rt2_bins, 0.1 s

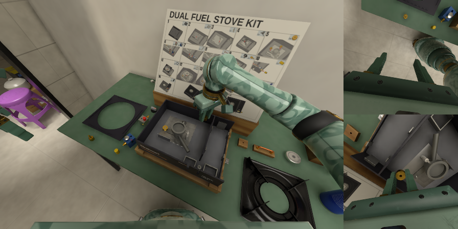R 468 -137 155, -1 0 -100, -49 87 0, 23. L 335 434 255, 0 0 -100, -34 -94 0, 70. Base. Head 0 50. Camera 152 0 545, 64 0 -76, 0 -100 0

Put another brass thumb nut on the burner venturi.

0 134 143 118 128 128 145 254 128 128 128 128 128 128 92 128 128 128 128 128
